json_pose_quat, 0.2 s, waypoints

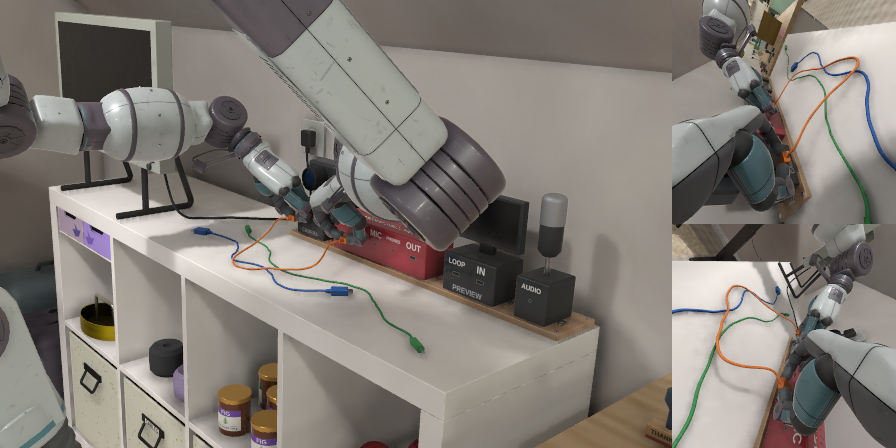R 709 69 48, 49 -2 -87, 14 99 5, 5, tips 24 39 133, 29 74 135, 8 56 79. L 744 231 50, 52 -14 -84, 15 99 -7, 5, tips 24 -40 133, 27 -74 135, 8 -56 78. Camera -396 -849 493, 73 63 -28, 66 -75 3
{"right": {"position": [0.709, 0.069, 0.048], "rotation": [0.254, 0.076, 0.964, 0.008], "gripper": 0.005, "thumb": [0.024, 0.039, 0.133], "index": [0.029, 0.074, 0.135], "middle": [0.008, 0.056, 0.079]}, "left": {"position": [0.744, 0.231, 0.050], "rotation": [0.275, 0.065, 0.958, -0.055], "gripper": 0.005, "thumb": [0.024, -0.040, 0.133], "index": [0.027, -0.074, 0.135], "middle": [0.008, -0.056, 0.078]}}

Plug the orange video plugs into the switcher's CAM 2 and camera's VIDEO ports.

{"right": {"position": [0.714, 0.069, 0.047], "rotation": [0.245, 0.071, 0.967, 0.010], "gripper": 0.000, "thumb": [0.025, 0.045, 0.131], "index": [0.028, 0.068, 0.132], "middle": [0.009, 0.055, 0.079]}, "left": {"position": [0.745, 0.232, 0.049], "rotation": [0.283, 0.065, 0.955, -0.054], "gripper": 0.000, "thumb": [0.025, -0.054, 0.127], "index": [0.030, -0.059, 0.127]}}
